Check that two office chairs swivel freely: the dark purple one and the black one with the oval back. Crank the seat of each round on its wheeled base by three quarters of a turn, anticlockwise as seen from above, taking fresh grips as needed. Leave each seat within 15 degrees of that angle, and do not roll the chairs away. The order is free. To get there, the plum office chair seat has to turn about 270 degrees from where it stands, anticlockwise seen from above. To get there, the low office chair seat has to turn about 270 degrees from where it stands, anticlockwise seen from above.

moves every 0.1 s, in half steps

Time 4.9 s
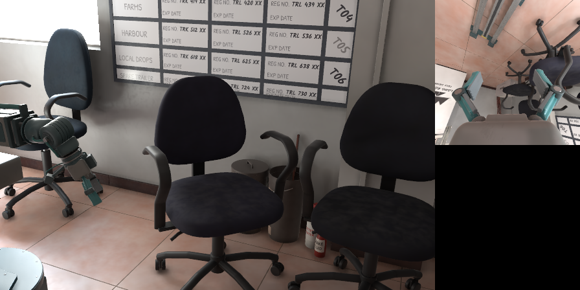C520 R413650551545589501479509597096e366601564

hold
R508498510498496500500
R520494524494490499500
R536488554488480498500
R551484585484472497500
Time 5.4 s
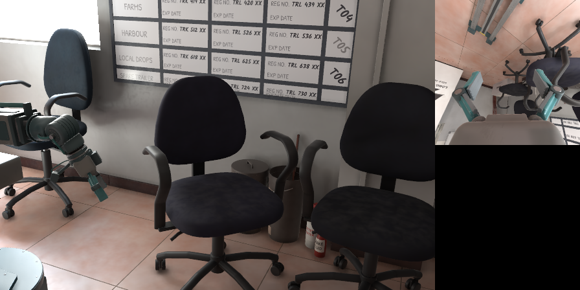C520 R417648557545589501472514595096e368601567

R556482611482464497500
R554480624480462496500
R548478629479460494500
R542476632479460492500
R537474633479458492500
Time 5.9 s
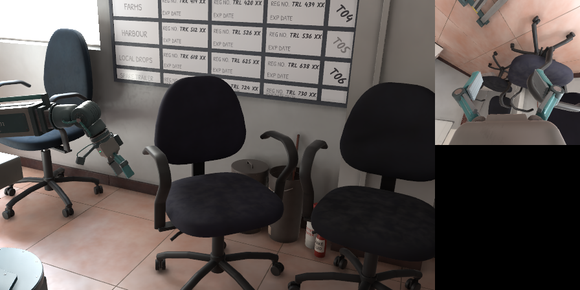C520 R428644584548588500447529580096e376598587

R534474633479458494500
R529474634477458494500
R527474636477460494500
R523474637477460492500
R521474636477460492500
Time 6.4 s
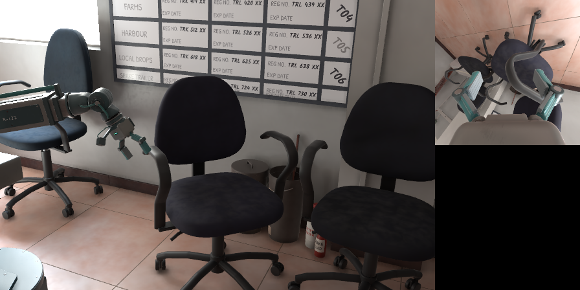C520 R434638613552585500428544554096e380594610

R519474636477458492500
R516472638475458491500
R514472637475460491500
R512472637475462491500
R510472636475462493500
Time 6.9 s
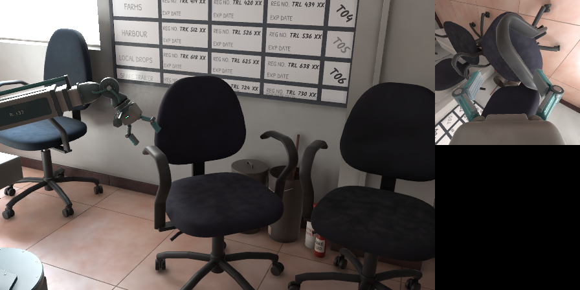C520 R438632643558582500420556521096e381591634

R508472638475462493500
R506472638473462491500
R504474637474464489500
R506480627476468489500
R507488611478472490500
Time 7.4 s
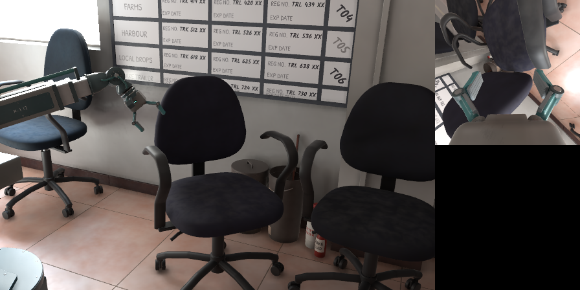C520 R439626672563578500423562488096e382588659

R511500580483478491500
R513510547489486494500
R512510523494492497500
R509506508498496498500
hold
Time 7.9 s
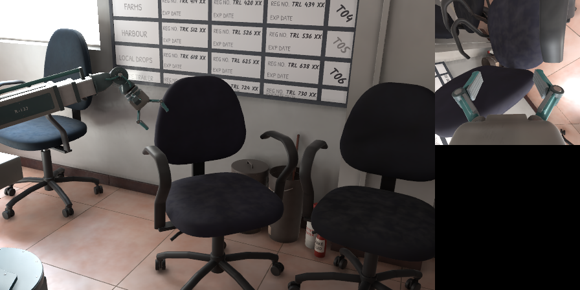C520 R442628680566575500427564477096e383590668

R500502500
hold
hold
R500498500
R500492500e500492500
R500482500e500482500
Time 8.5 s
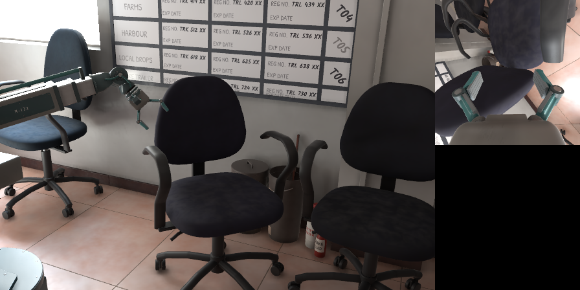C520 R442627680566575500427564477096e383590668

R500470500e500468500
R500456500e500456500
R500444500e500444500
R500436500e500438500
R500442500e500442500
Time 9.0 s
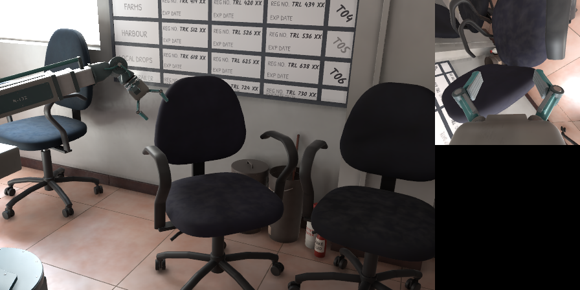C520 R442616680566575500427564477096e383580668

R500444500e500444500
R500446500e500446500
R500446500e500446500
R500446500e500446500
R500444500e500444500
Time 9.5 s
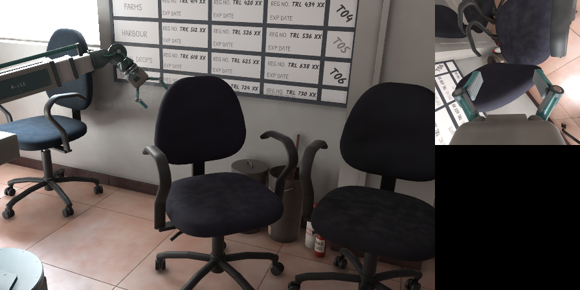C520 R442604680566575500427564477096e383568668

R500444500e500444500
R500442500e500442500
R500442500e500442500
R500444500e500444500
R500446500e500446500
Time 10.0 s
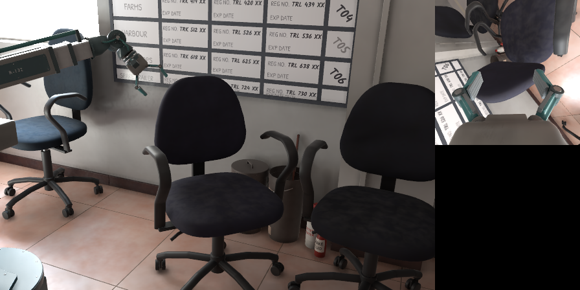C520 R442592680566575500427564477096e383555668

R500446500e500446500
R500448500e500448500
R500454500e500454500
R500466500e500464500
R500480500
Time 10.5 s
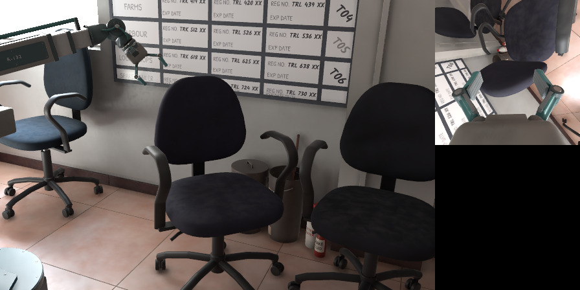C520 R442582680566575500427564477096e383545668

hold
hold
hold
hold
B500496500
B500489500
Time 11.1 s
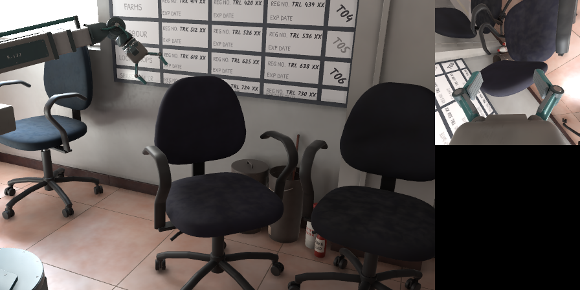C520 R442581680566575500427564477096e383544668

B500482500
B500476500
B500471500
B500465500
B500459500
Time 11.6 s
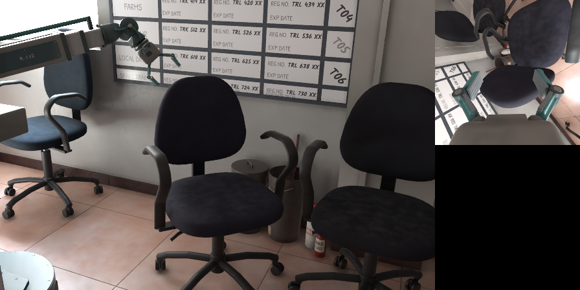C520 R457581674566575500427564477096e396544662

B500453500
B500448500
B500444500
B501441500
B501437500
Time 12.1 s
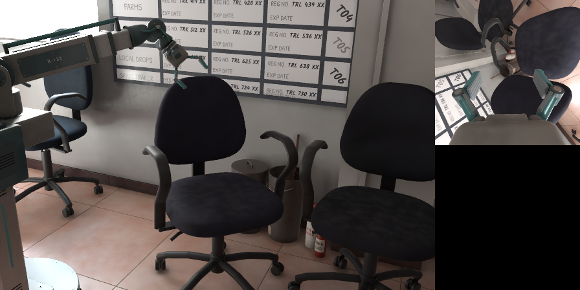C520 R484581662566575500427564477096e423544650

B500434500
B500432500
B500430499
B500428499
B500427500
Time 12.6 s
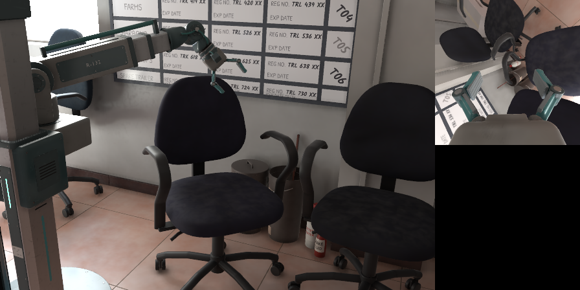C520 R520582645566575500427564477096e457544635

B500427500
B501428500
B501429500
B500431500
B500433500
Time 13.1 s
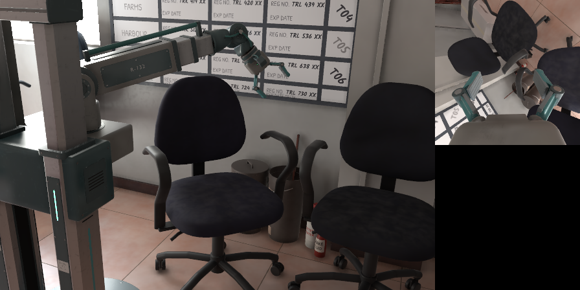C520 R555581630566575500427564477096e493544619

B500436500
B500439500
B500443500
B500447500
B501452500
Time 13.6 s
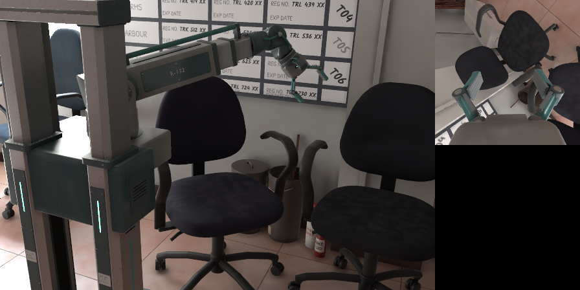C520 R584582617566575500427564477096e523544605

B501457500
B500463500
B500468500
B500474500
B500481500
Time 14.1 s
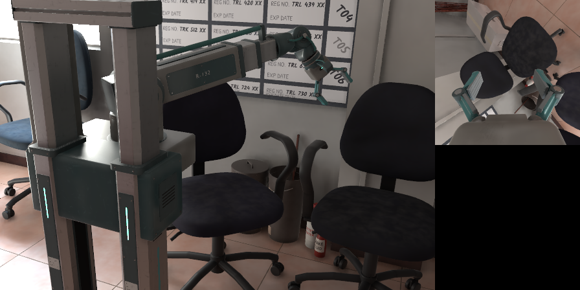C520 R601582609566575500427564477096e541544597

B500487500
B500493500
hold
hold
hold
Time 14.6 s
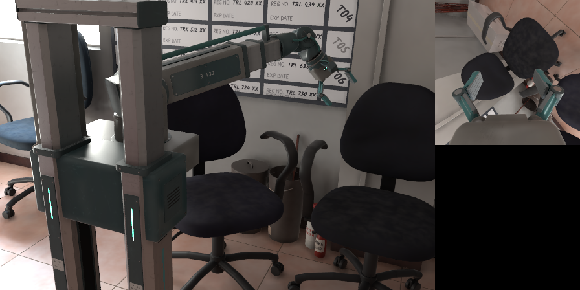C520 R603581609566575500427564477096e544544596

hold
hold
R501500504
R506504520496500499500
R516512542492500498500
R528520575486498497500
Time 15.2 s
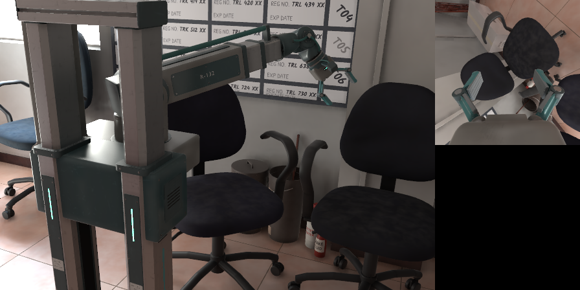C520 R604582611566575499427564476096e545544599

R538528599482494499500
R543530614478488500500
R546534621475484501500
R546534621473480501500
R546536621471478501500
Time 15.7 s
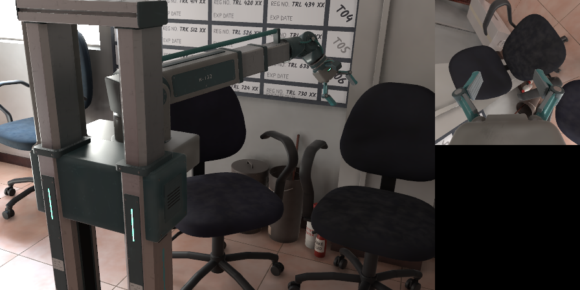C520 R613589635567574492430559459096e556550624

R546536621469476502500
R546534621467474504500
R544536622465472503500
R544534622465472503500
R541536624466472506500
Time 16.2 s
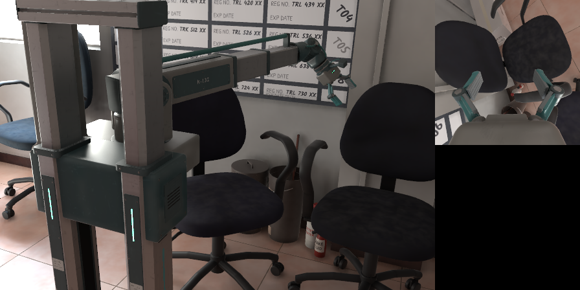C520 R623597661567573486439544434096e567557652

R542534622464472507500
R539534624464474507500
R537534623464474507500
R535534625466474508500
R535532625468476508500
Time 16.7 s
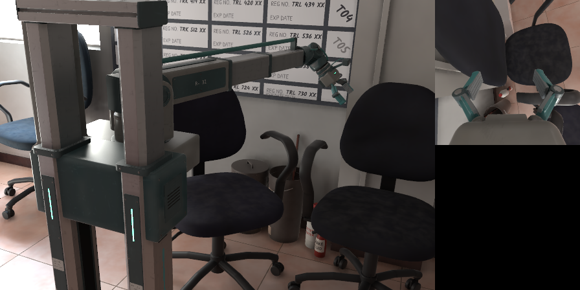C520 R632604688567572480453520414096e577563680

R533532626470478508500
R531534624469480510500
R528534609472484509500
R525532590476488508500
R522526557482494507500
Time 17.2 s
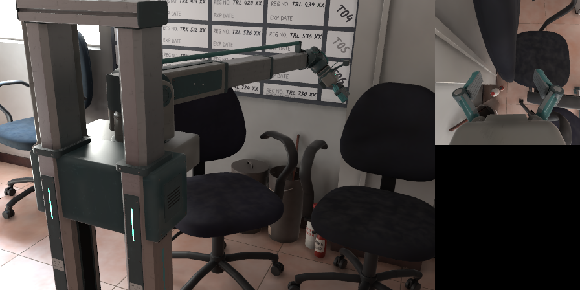C520 R639611713565571473465497406096e586570708

R516520532489496504500
R510512512
hold
hold
hold
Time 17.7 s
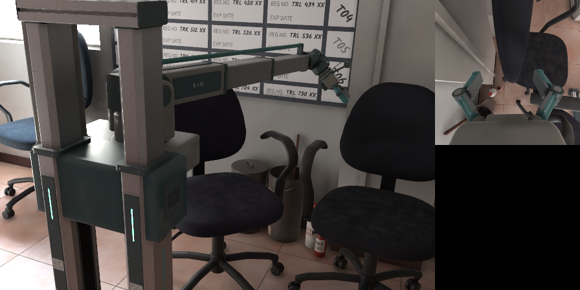C520 R641614717564571471467492406096e589573714

R517524485
R536548472500500502500
R552566465
R553564469
R543552476
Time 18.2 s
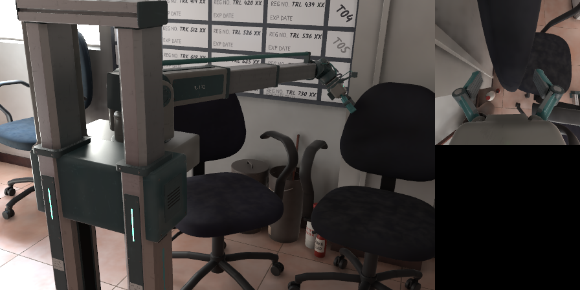C520 R649624711563572471467491406096e596581709

R532540484500498500460
R520524490500498500460
R511512494500500500460
R505504497500500500460
R502502498500500500460
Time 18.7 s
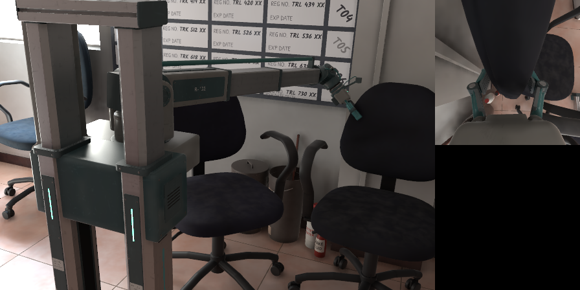C520 R653628709564571471467491406065e600586707

R502502500500500500460
R502502502500500500490
R502502502500500500490
R501502504500498500490
hold
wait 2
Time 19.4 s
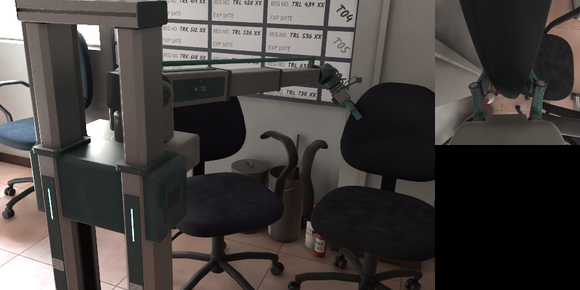C520 R653628709564571470467491406065e600585707

R489502502500494500500
R474502499500486500500
R450502494500476500500
R429502486500468500500
R414502479500460500500
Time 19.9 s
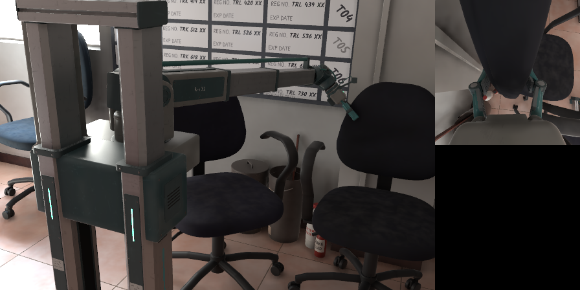C520 R646628708566571477476491403065e592585702

R404502471500454500500
R399502462500452500500
R401502454500450500500
R404502447500452502500
R409502442500452502500
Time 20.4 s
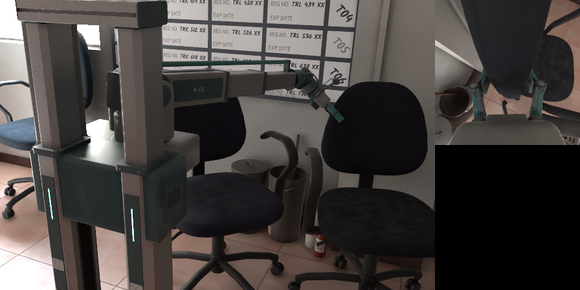C520 R625628699571571500510491401065e569585680

R414502437500452502500
R418502429500452502500
R423502424502452500500
R428502419502452500500
R435504412500454502500
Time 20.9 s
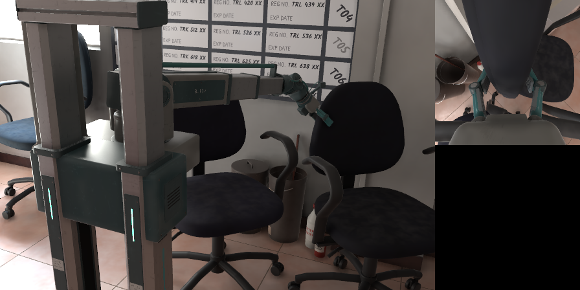C520 R608628684566571525544491411064e554585652

R442504409500454502500
R450504409500456502500
R459504409500458502500
R466504410500460502500
R472504411500462502500
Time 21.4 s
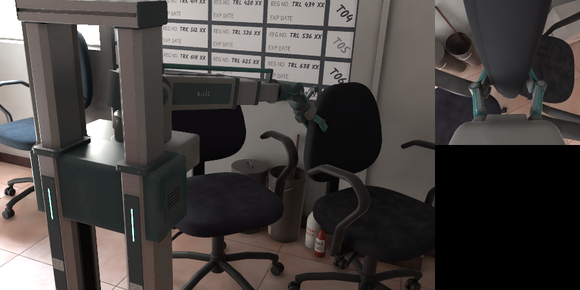C520 R597628665554571546571491430064e548584623

R479504410500462502500
R485504410500462502500
R492504405498462502500
R497504400498460502500
R504504395498458502500
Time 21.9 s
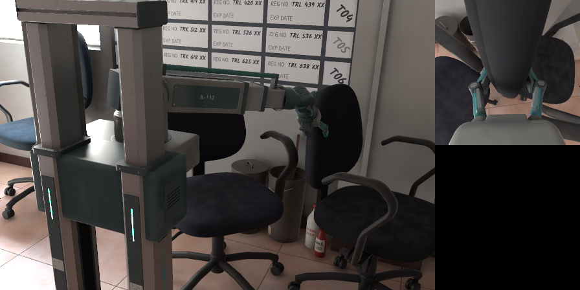C520 R593628645538571560589491455064e551584598

R513504392498456502500
R520504394498456502500
R528504395498456502500
R536504397498456502500
R544504398498456502500
